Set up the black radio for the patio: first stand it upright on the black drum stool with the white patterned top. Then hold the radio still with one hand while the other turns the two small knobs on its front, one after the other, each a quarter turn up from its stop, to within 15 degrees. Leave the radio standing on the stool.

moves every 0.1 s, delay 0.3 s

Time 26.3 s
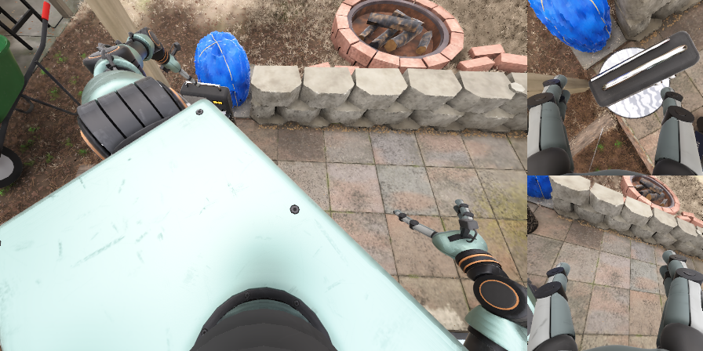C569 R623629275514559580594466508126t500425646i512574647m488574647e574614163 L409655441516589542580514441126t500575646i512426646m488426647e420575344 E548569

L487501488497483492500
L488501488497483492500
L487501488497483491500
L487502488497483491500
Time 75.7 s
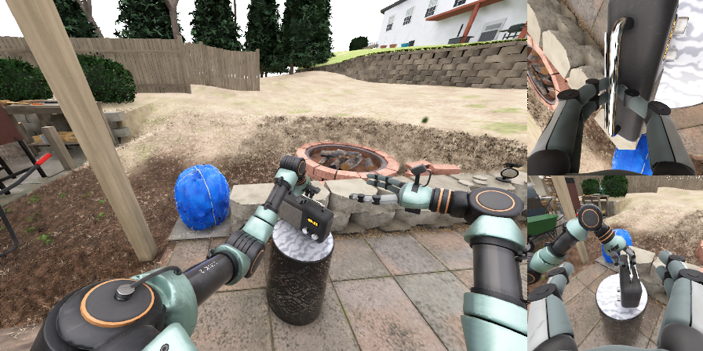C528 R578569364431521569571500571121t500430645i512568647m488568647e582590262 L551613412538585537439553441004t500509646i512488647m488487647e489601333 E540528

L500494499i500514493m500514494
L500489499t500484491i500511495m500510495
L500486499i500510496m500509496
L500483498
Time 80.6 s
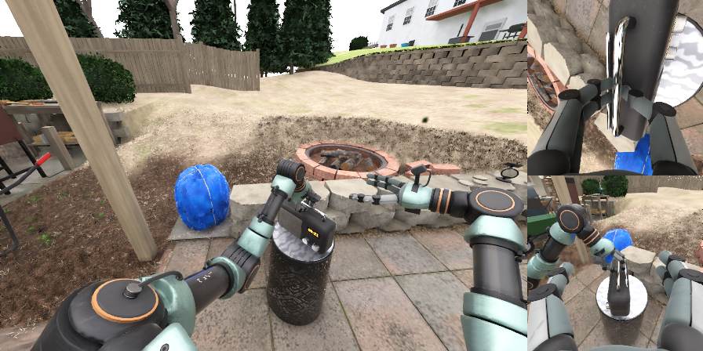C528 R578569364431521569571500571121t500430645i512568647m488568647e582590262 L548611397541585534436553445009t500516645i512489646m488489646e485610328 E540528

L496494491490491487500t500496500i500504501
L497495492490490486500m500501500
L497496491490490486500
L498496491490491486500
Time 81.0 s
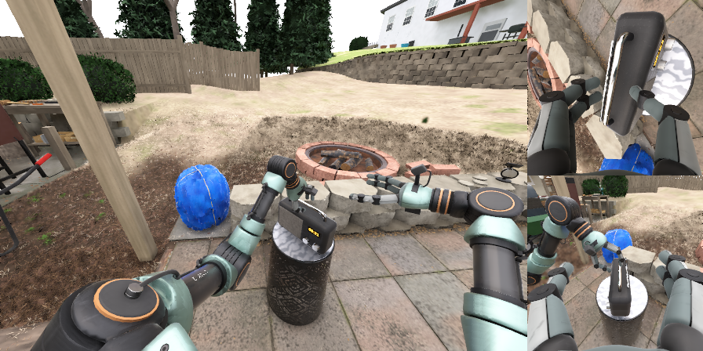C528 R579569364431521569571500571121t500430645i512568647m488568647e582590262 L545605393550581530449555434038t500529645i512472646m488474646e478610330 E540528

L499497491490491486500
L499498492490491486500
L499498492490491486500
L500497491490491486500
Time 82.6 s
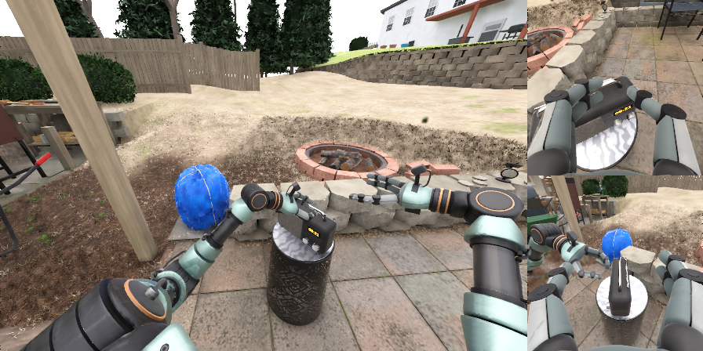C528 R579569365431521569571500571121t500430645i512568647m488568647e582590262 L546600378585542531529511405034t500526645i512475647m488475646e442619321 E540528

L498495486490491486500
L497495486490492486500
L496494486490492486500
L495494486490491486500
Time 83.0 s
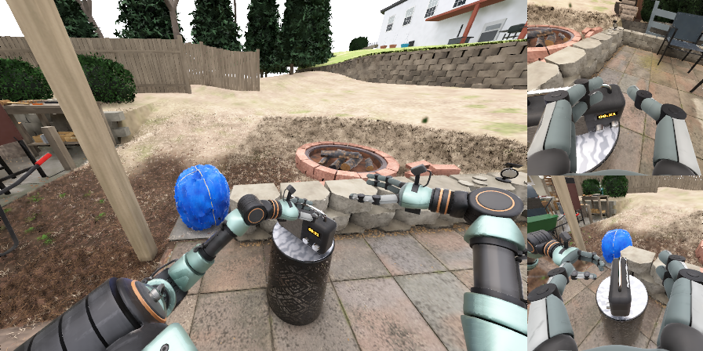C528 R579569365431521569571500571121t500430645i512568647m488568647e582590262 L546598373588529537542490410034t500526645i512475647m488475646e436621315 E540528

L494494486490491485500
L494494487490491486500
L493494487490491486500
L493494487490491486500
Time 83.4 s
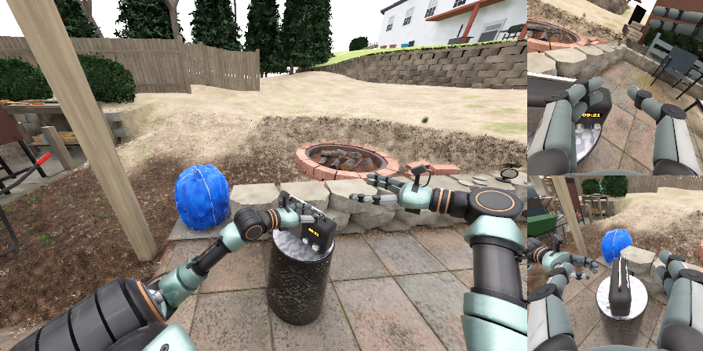C528 R579569365431521569571500571121t500430645i512568647m488568647e582590262 L544596368588517545548468418034t500526645i512475647m488475646e432624308 E540528

L493495487490491486500
L494495488491492487500
L494495489492492489500
L495495492494494491500
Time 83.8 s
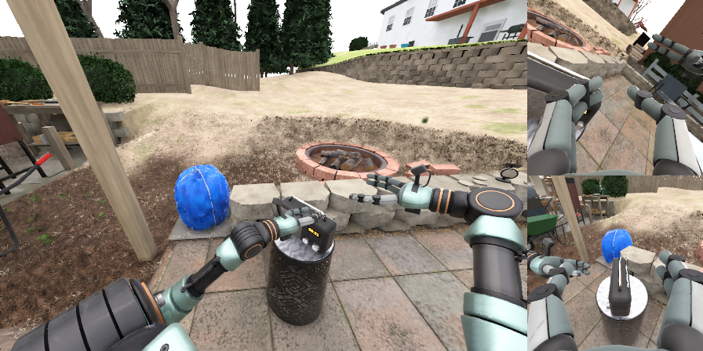C528 R579569365431521569571500571121t500430645i512568647m488568647e582590262 L541593363584507554549447431034t500526645i512475647m488475646e432629298 E540528

L496496494496496494500
L498498497498498497500
hold
hold
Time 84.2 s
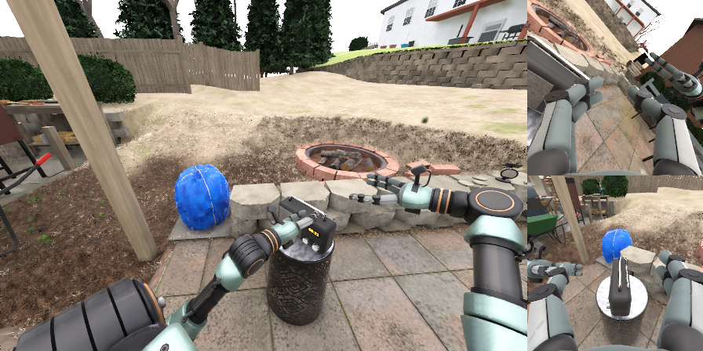C528 R579569365431521569571500571121t500430645i512568647m488568647e582590262 L539592360578501563546432443034t500526645i512475647m488475646e438635285 E540528

hold
hold
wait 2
L501499499
hold
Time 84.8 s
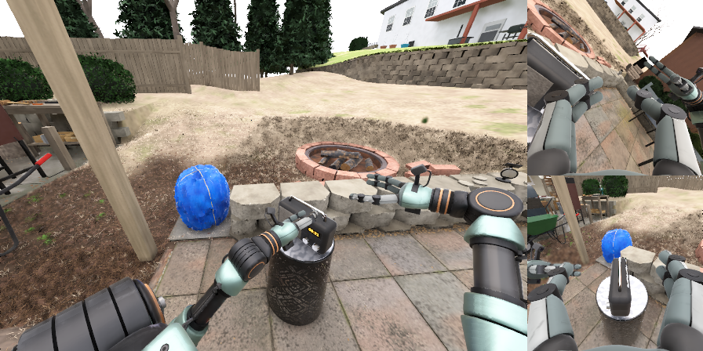C528 R579569365431521569571500571121t500430645i512568647m488568647e582590262 L538591359577500564545430445034t500526645i512475647m488475646e440635283 E540528

hold
hold
R500500499 L499501499
R500504499e501503500 L499504499e500505500
R500509499e501509500 L500509499e501511501
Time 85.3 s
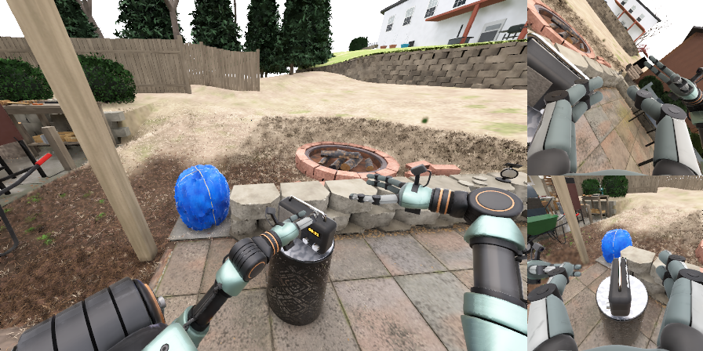C528 R579569365431521569571500571121t500430645i512568647m488568647e582590262 L539591359577500564545430445034t500526645i512475647m488475646e440636283 E540528

R500515499e501515500 L500515500e502517501
R500519499e501518500 L500519500e501520500
R500524498e500521500 L500524499e500521497
R500526498e500523499 L500526499e500522496
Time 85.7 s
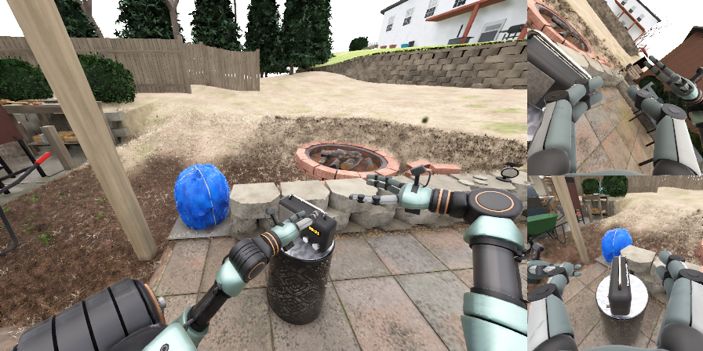C528 R579569365431521569571500571121t500430645i512568647m488568647e582590262 L538592359577500564545430445034t500526645i512475647m488475646e440635282 E540528

R500522499e501521500 L500522499e500521498
R499519499e501519501 L500519499e500521500
R499518499e501518501 L499517499e501521502
R500520499e501520501 L499519499e501522501
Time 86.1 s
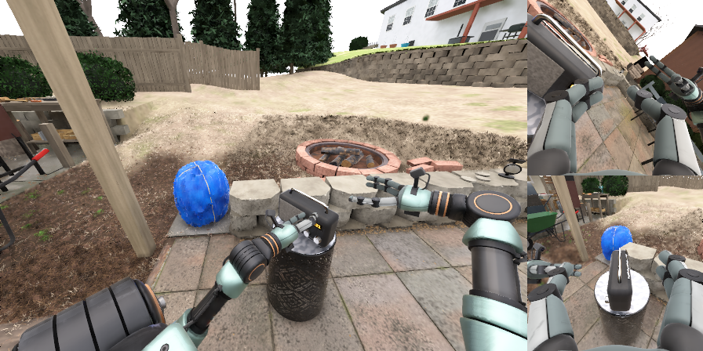C528 R579571365431521569571500571121t500430645i512568647m488568647e582590262 L538594359577500564546430445034t500526645i512475647m488475646e440635281 E540528

R500520499e501520500 L500520499e501522501
R500521499e501521500 L500522499e501522499
R500520499e501520500 L500520499e501521501
R500521499e501520500 L500520500e501522501
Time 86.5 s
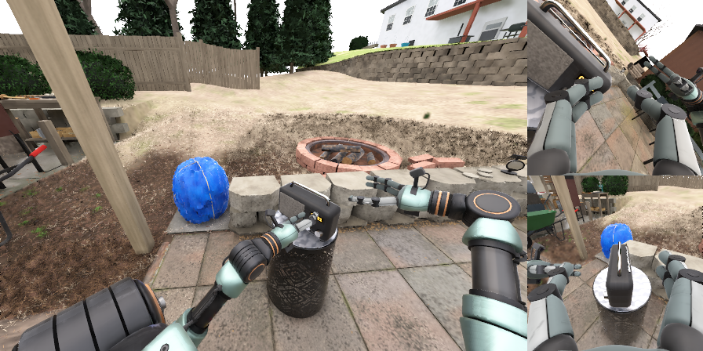C528 R579571365431521569571500571121t500430645i512568647m488568647e582590262 L538593359577500564546430445034t500526645i512475647m488475646e440635281 E540528

R500519499e501519500 L500518500e501521502
R499519499e501519500 L500519499e501521500
R499519499e501520500 L500520499e500521500
R500520499e501520500 L500520499e500521500
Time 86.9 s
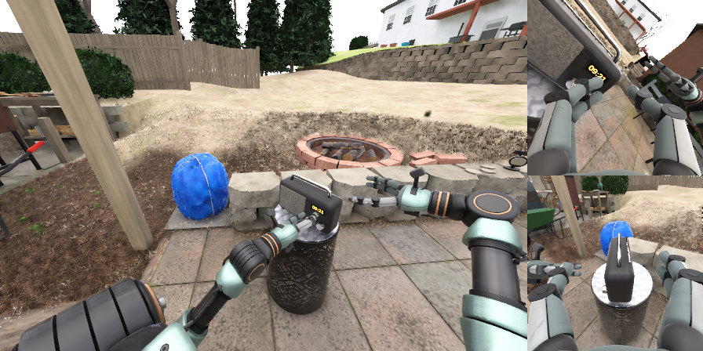C528 R579571365431521569571500571121t500430645i512568647m488568647e582590262 L538593359577500564545430445034t500526645i512475647m488475646e440635281 E540528

R500519499e501519500 L500519499e500521501
R500519499e501519500 L500519499e501521500
R500518499e501519500 L500519500e501521501
R500520499e501520500 L499520500e500521501
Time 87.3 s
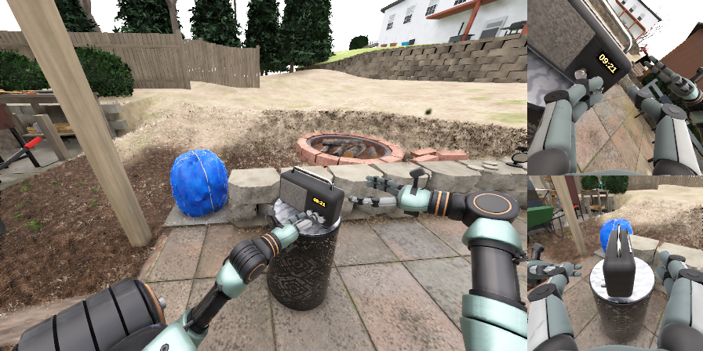C528 R579571365431521569571500571121t500430645i512568647m488568647e582590262 L539593359577500564545430445034t500526645i512475647m488475646e440635281 E540528

R500519499e501519500 L499518499e500521502
R499516499e501518501 L500515499e502521503
R500510499e502514501 L500511499e503518505
R500505499 Le502511504
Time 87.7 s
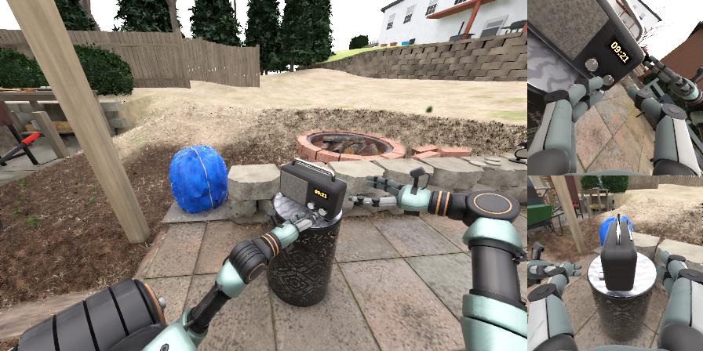C528 R579571365431521569571500571121t500430645i512568647m488568647e582590262 L538593359577500564546430446034t500526645i512475647m488475646e440635281 E540528

L500501499
hold
hold
hold
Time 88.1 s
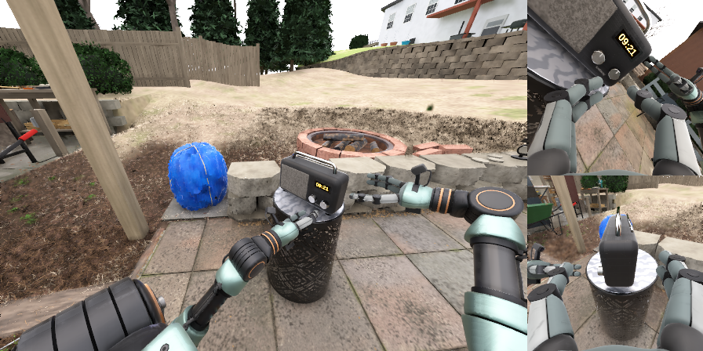C528 R579569365431521569571500571121t500430645i512568647m488568647e582590262 L538591359577500564545430445034t500526645i512475647m488475646e440636283 E540528

R499499500t500501500i500499500m500499500
R494501505500499500500t500506500i500495500m500495500
R488503512t500506500
R481506520500499500500i500496500m500496500
R479508523500499500500t500502500i500496500m500496500
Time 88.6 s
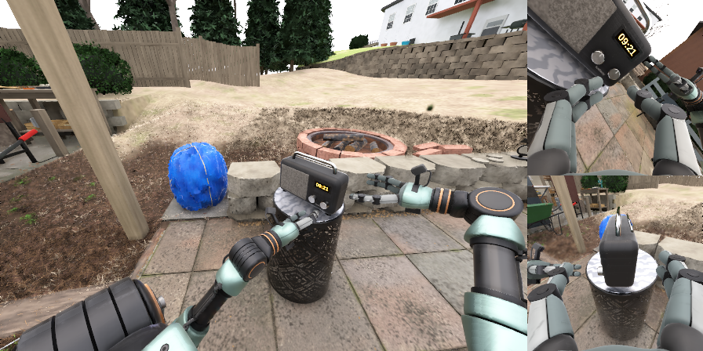C528 R579569365431521569571500571121t500430645i512568647m488568647e582590262 L539591359577500564545430445034t500526645i512475647m488475646e440636283 E540528

R481507521t500502500i500496500m500496500
R485505516t500502500i500496500m500496500
R489503512500500500500t500503500i500496500m500496500
R492502508t500503500i500496500m500496500
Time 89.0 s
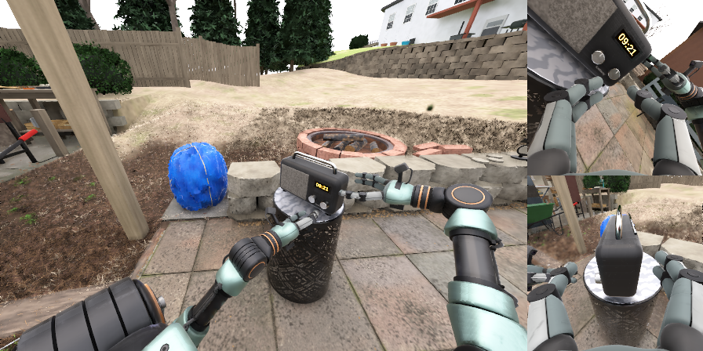C528 R572571372430521568569500572109t500436645i512563647m488563647e579585265 L539591359577500564546430445034t500526645i512475647m488475646e440636283 E540528

Rt500503500i500496500m500496500
Rt500503500i500496500m500496500
R500499499t500503500i500495500m500495500
Rt500503500i500495500m500495500
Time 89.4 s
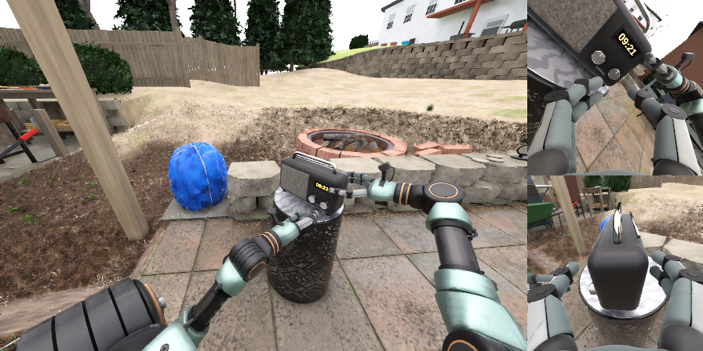C528 R567573378429521568569500572101t500439646i512558647m488558647e578581268 L539591359577500564545430445034t500526645i512475647m488475646e440636283 E540528

Rt500503500i500495500m500495500
Rt500504500i500501500m500501500
Rt500504500i500501500m500501500
Rt500504500
Rt500503500
Rt500503500
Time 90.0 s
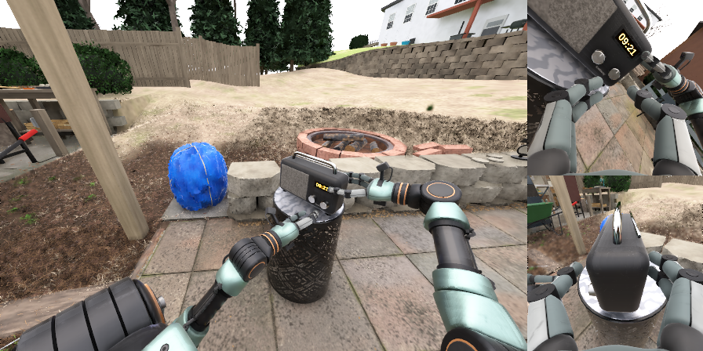C528 R567574378429521568569500572091t500445646i512554647m488554647e577581268 L538591359577500564545430445034t500526645i512475647m488475646e440636283 E540528

hold
Rt500502500
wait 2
Rt500498500i500498500m500498500
Rt500502500i500496500m500496500
Rt500505500i500493500m500493500
Rt500507501i500493501m500493501
Rt500507500i500492501m500492501
hold
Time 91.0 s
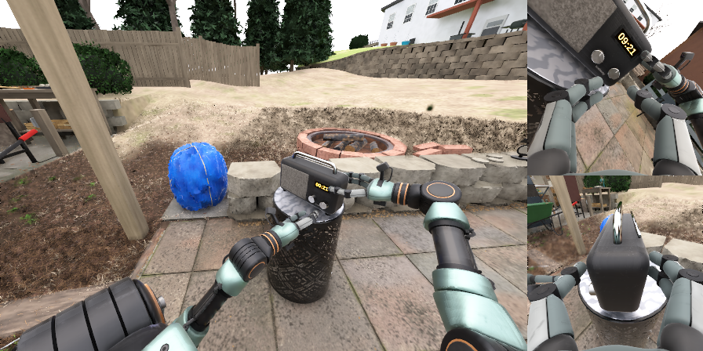C528 R567574378429521568569500572087t500450646i512554646m488554646e577581268 L539591359577500564545430445034t500526645i512475647m488475646e440636283 E540528

Rm500493500
L501499501
Rt500507500 L507499506
L514499513
L521498518500499500500
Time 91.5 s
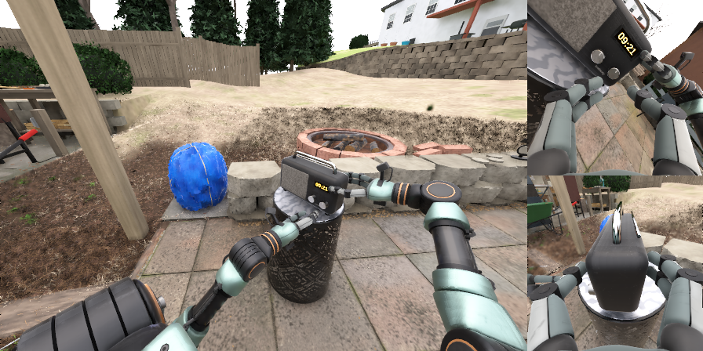C528 R567574378430521568569500572082t500452646i512552647m488551647e577581268 L538591359577500564545430445034t500526645i512475647m488475646e440636283 E540528

L525498521
L523498518
L518499514
L512499509
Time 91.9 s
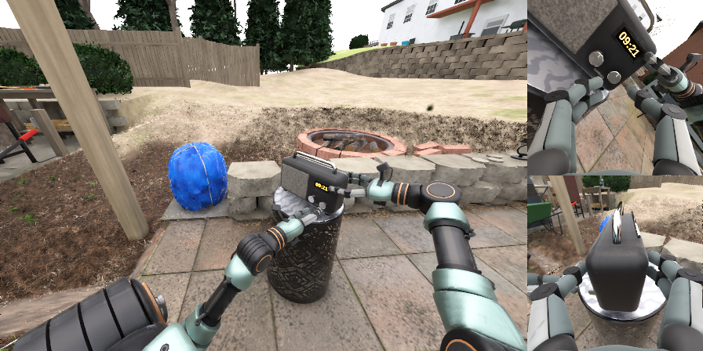C528 R567574378430521568570500572082t500452646i512552647m488551647e577581268 L544591364576500565546430446034t500526645i512475647m488475646e450637284 E540528

L508499507
L504498503
hold
hold
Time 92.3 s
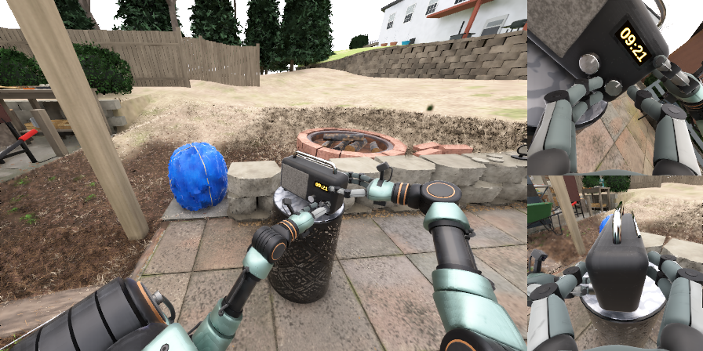C528 R567574378430521568570500572082t500452646i512552647m488551647e577581268 L552591370576500565546430446034t500526645i512475647m488475646e462638286 E540528

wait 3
L500499500
L499499500
hold
hold
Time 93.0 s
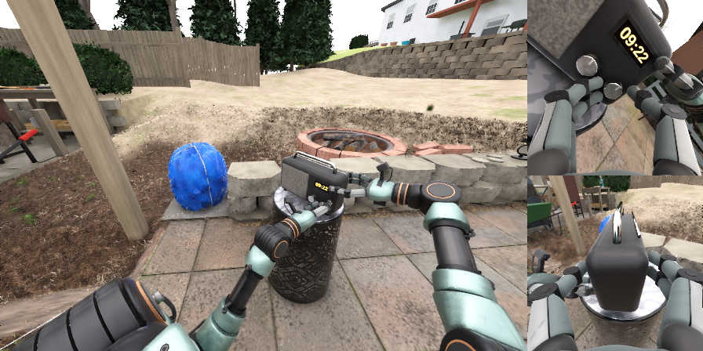C528 R567574378430521568570500572082t500452646i512552647m488551647e577581268 L553591371576500565546430446034t500526645i512475647m488475646e464638286 E540528

hold
L501499500t500496500i500505500m500504500
hold
Lt500496500i500505500m500504500
L500499500t500496500i500505500m500504500
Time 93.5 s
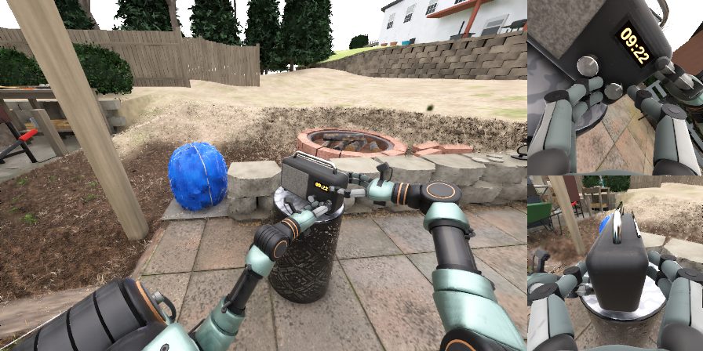C528 R567574378430521568570500572082t500452646i512552647m488551647e577581268 L552591371576500565546430446033t500526645i512475647m488475646e463638287 E540528

Lt500496500i500505500m500504500
Lt500496500i500505500m500504500
Lt500501500i500501499m500504500
Li500500499m500504500
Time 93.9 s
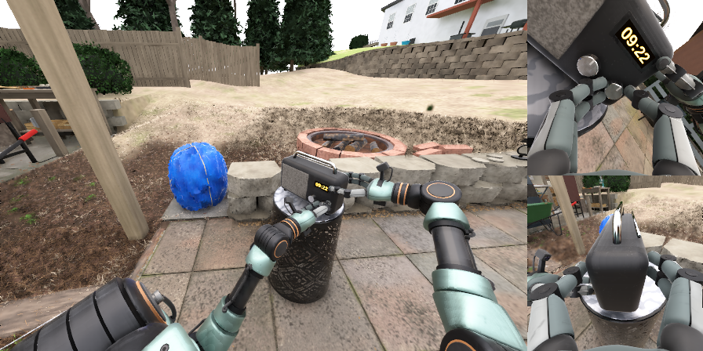C528 R567574378430521568570500572082t500452646i512552647m488551647e577581268 L553591372576500565546430446024t500521645i512480647m488479646e464638287 E540528

Lt500494498i500506498m500503499
Lt500482493i500514495m500511495
L500498499505500504500t500477490i500518493m500516493
L500498499512500510500t500479491
L500499499520500517500
L500499499527500523500
L500499499534500529500
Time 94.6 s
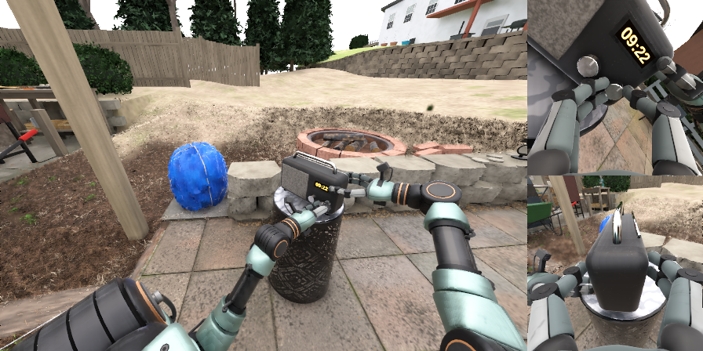C528 R567574378430521568570500572082t500452646i512552647m488551647e577581268 L553591372576500565547432444017t500518645i512484646m488484646e464638287 E540528

L500499499539500532500t500479491i500518493m500516494
L500500499541500534500t500481491i500517493m500515494
L500500500540500534500
L500499500536500531500i500517494
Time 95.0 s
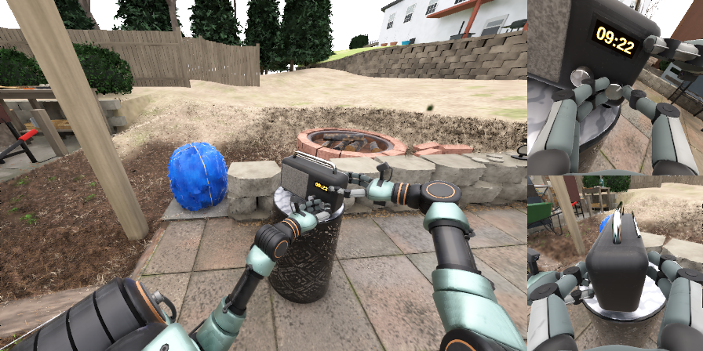C528 R567574378430521568570500572082t500452646i512552647m488551647e577581268 L553591372576500565563473427017t500518645i512484646m488484646e464638286 E540528

L500499500532500528500
L500499500524500521500t500478489i500519492m500516493
L500499500517500515500t500480492i500517494m500514495
L500499500509500508500
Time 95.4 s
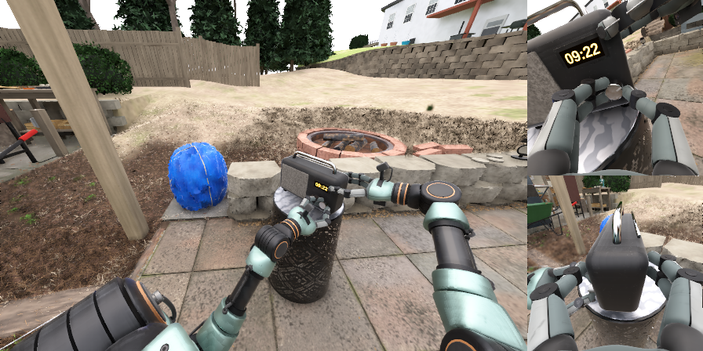C528 R567574378430521568569500572082t500452646i512552647m488551647e577581268 L553592372576500565559544432016t500518645i512484646m488484646e464638286 E540528

Lt500479490i500518493m500516494
hold
hold
Lt500489496i500509497m500508497
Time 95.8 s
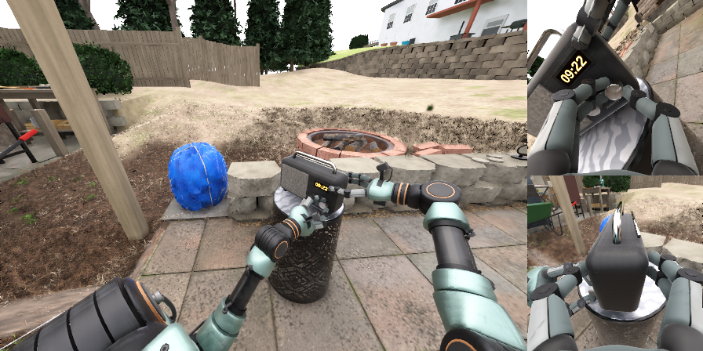C528 R567574378430521568569500572082t500452646i512552647m488551647e577581268 L553592372576500565545572447017t500518645i512484646m488484646e464638286 E540528

Lt500500501i500501500m500501500
Lt500502500i500499500m500499500
Lt500503500i500497500m500497500
Lt500503500i500496500m500496500
Lt500505500i500492500m500494500
Lm500494500
Li500495500m500496500
Li500498500
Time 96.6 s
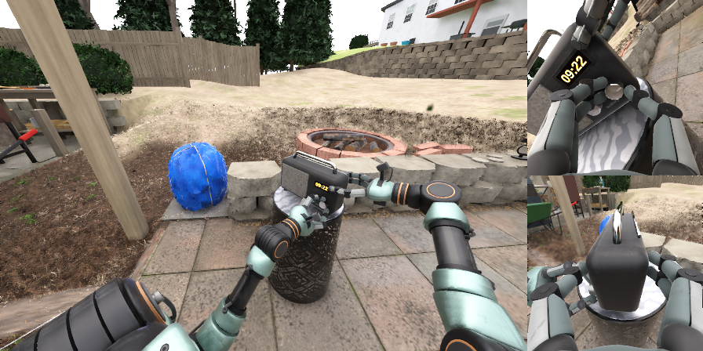C528 R567574378430521568570500572082t500452646i512552647m488552646e577581268 L553592372576500565545572447024t500522645i512481647m488480646e464638286 E540528

hold
L498499498
L495499495
L492499492499501499500
L489499490496501497500
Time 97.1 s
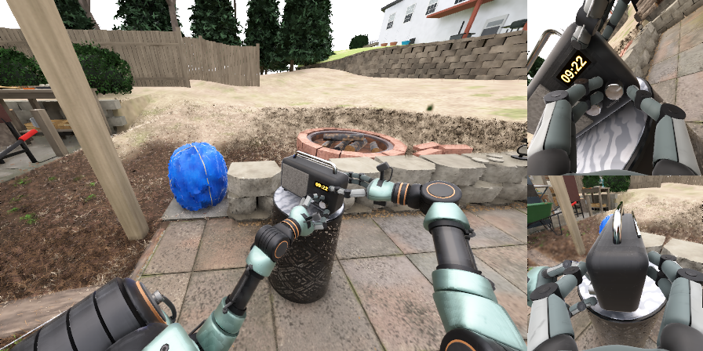C528 R567574378430521568570500572082t500452646i512552647m488552646e577581268 L553592372576500565545572447033t500525645i512475647m488476646e464638286 E540528

L490499491486500488500
L494499495472499475500
L498498498461500466500
L500498499456500463500
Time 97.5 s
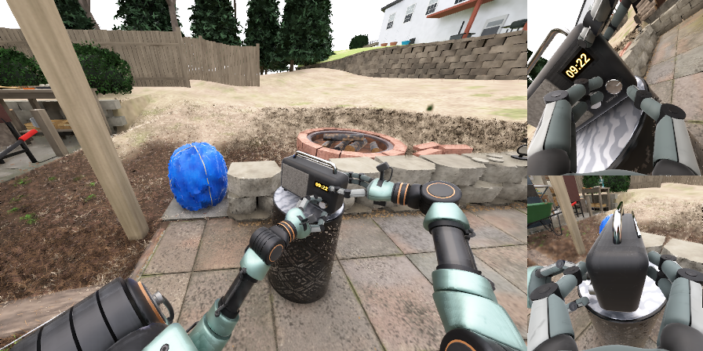C528 R567574378430521568570500572082t500452646i512552647m488552646e577581268 L549592369576500564547568444033t500525645i512475647m488476646e459638286 E540528

L500499500456500463500
L500499500456500462500
L496499505462500467500
L488498513473500476500
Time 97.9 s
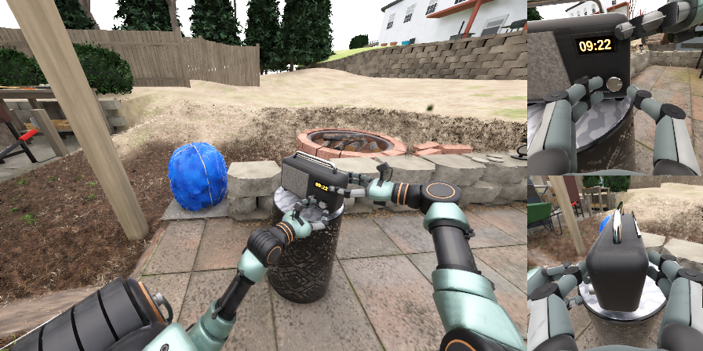C528 R567574378430521568570500572082t500452646i512552647m488552646e577581268 L548592368576500565565502424033t500525645i512475647m488476646e458638285 E540528

L483497520481500484500
L484497521484500487500
L491497519488500490500
L501498514
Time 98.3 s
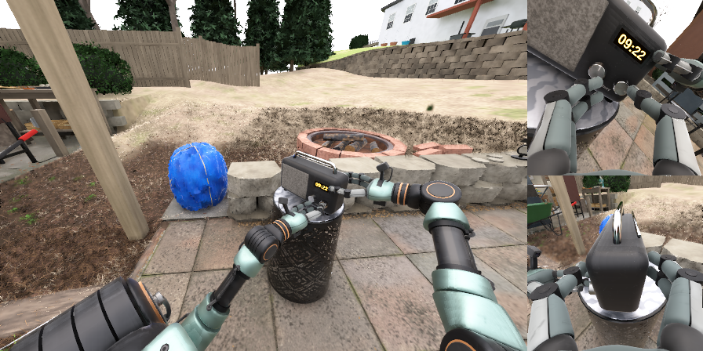C528 R567574378430521568570500572082t500452646i512552647m488552646e577581268 L545592372576500565553443437033t500525645i512475647m488476646e452637290 E540528

L507498509499499498500
L508499505
L506499503500500500500
hold
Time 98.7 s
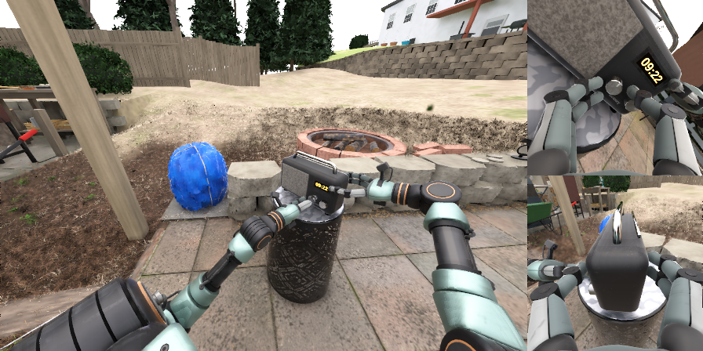C528 R567574378430521568570500572082t500452646i512552647m488552646e577581268 L543591379577500564546430446033t500525645i512475647m488476646e442631301 E540528

hold
hold
L501499500t500495500i500505500m500504500
L503499501
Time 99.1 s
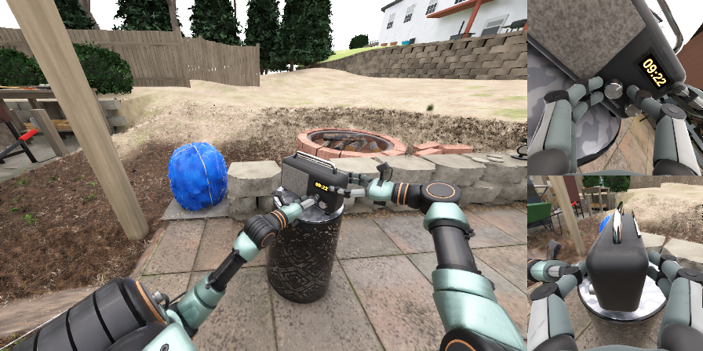C528 R567574378430521568570500572082t500452646i512552647m488552646e577581268 L545591380576500565546429446033t500525645i512475647m488476646e447632300 E540528

Li500505500m500504500
Lt500495500i500505500m500504500
Li500505500m500504500
Lt500495500i500501500m500504500
Lt500501500m500504500
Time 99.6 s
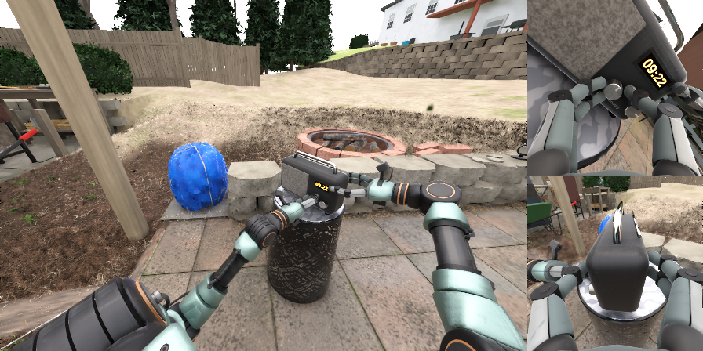C528 R567574378430521568570500572082t500452646i512552647m488552646e577581268 L546591381576500565546429446024t500521645i512479647m488479646e448633300 E540528

Lt500494498i500506498m500504499
Lt500483492i500516494m500512495
L500498500501500501500t500478490i500519493m500515494
L500499500505500505500i500517493m500515494
L500499499512500510500
L500499499520500517500
L500499499527500523500t500477489i500519492m500516493
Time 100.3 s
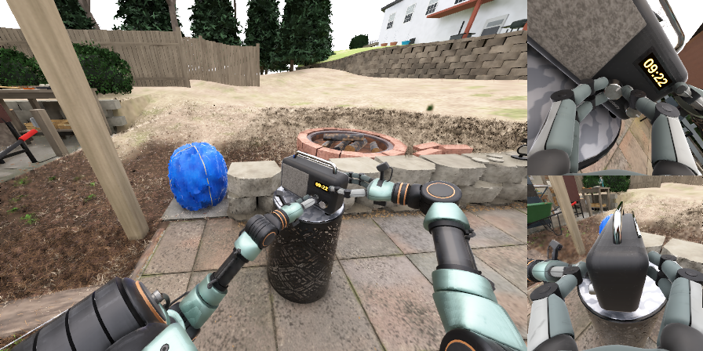C528 R567574378430521568570500572083t500452646i512552647m488552646e577581268 L546591381576500565547431445017t500517645i512483646m488483646e448633300 E540528

L500499499534500528500t500478490i500519493m500516494
L500499499538500532500t500480491i500517494m500514495
L500499499539500533500
L500499499541500534500
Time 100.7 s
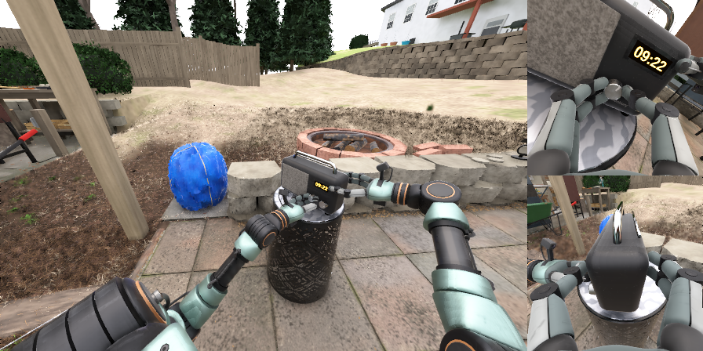C528 R567574378430521568570500572083t500452646i512552647m488552646e577581268 L546592381576500565561466428016t500517645i512483646m488483646e448633300 E540528

L500499500537500531500
L500498500532500528500
L500498500524500521500
L501498499517500514500
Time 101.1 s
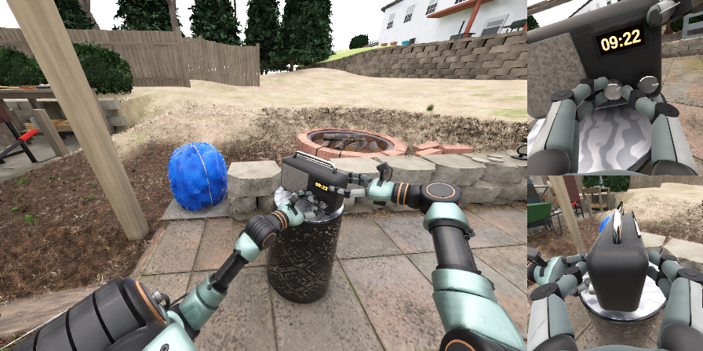C528 R567574378430521568570500572082t500452646i512552647m488552646e577581268 L546592381576500565560537429017t500517645i512482646m488483646e448633300 E540528

L501498499510500507500t500477489i500519492m500517493
Lt500474487i500521491m500519492
Lt500472485i500523490m500521491
hold
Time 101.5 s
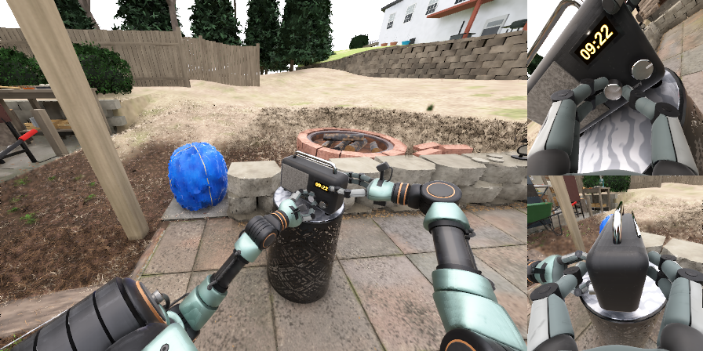C528 R567574378430521568570500572082t500452646i512552647m488552646e577581268 L546592381576500565546571447017t500517645i512483646m488483646e448633300 E540528

Rt500505500i500495500m500494501 Lt500478490i500518493m500516494
R500498498t500502500i500498500m500498500 Lt500492497i500506498m500505498
Rt500499500i500501500m500501500 Lt500501500i500499500m500499500
R501498498t500498500i500502500m500502500 Lt500502500i500498500m500498500
Rt500496500i500503500m500503500 L500498500t500503500i500497500m500497500
R501498497t500495500i500504500m500504500 L499498499500500501500t500503500i500496500m500496500
R502498496t500486500i500512500m500511500 L497499497t500509500i500492500m500491500
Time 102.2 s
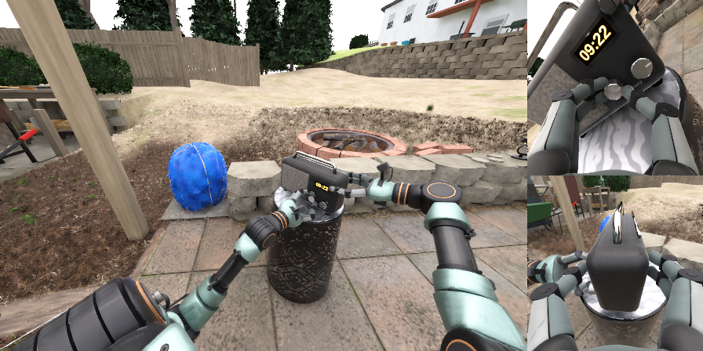C528 R567574378430521568569500572085t500452646i512554647m488553646e577581268 L546592381576499565545573448019t500519645i512482646m488483646e448633299 E540528

R505498494t500486500i500509500 L494499494t500510500
R509497491 L490500491t500507500i500494500
R515495485 L484499487t500502500
R521492480 L479499482
